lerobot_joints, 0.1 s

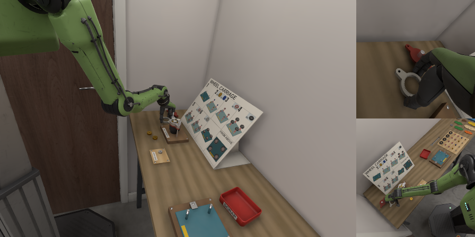R joints 16 7 71 -51 12, 580 -236 15, 0 0 -100, 98 -20 0, 61, tips 15 8 124, 24 84 125, 6 83 125, -10 42 56. Torso joints 883. Base. Camera -287 -607 533, 83 28 -47, 38 -92 12
{"j1.pos": 16.4, "j2.pos": 7.5, "j3.pos": 70.9, "j4.pos": -51.1, "j5.pos": 11.6, "grip.pos": 63, "thumb_x.pos": 15.3, "thumb_y.pos": 7.8, "thumb_z.pos": 124.4, "index_x.pos": 23.9, "index_y.pos": 84.1, "index_z.pos": 125.5, "middle_x.pos": 6.2, "middle_y.pos": 83.0, "middle_z.pos": 125.2, "ring_x.pos": -10.1, "ring_y.pos": 42.4, "ring_z.pos": 56.4, "t1.pos": 882.7, "forward.pos": 0.0, "left.pos": 0.0, "turn_left.pos": 0.0}

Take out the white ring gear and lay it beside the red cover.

{"j1.pos": 16.5, "j2.pos": 7.5, "j3.pos": 70.9, "j4.pos": -51.1, "j5.pos": 11.6, "grip.pos": 71, "thumb_x.pos": 15.4, "thumb_y.pos": 5.6, "thumb_z.pos": 124.4, "index_x.pos": 23.9, "index_y.pos": 87.7, "index_z.pos": 125.4, "middle_x.pos": 6.2, "middle_y.pos": 91.0, "middle_z.pos": 125.2, "ring_x.pos": -10.1, "ring_y.pos": 39.4, "ring_z.pos": 62.4, "t1.pos": 882.7, "forward.pos": 0.0, "left.pos": 0.0, "turn_left.pos": 0.0}
